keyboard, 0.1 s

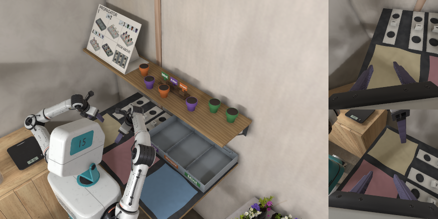R -253 1155 1077, -41 89 20, 42 -1 91, 77. L -427 1169 1241, 16 89 43, 91 3 -41, 75. Base. Camera 2153, 0 66 75, 100 1 0

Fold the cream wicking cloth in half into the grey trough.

R> a6 f2 w4 i1 e2 x4 L> a3 f1 w3 i1 q4
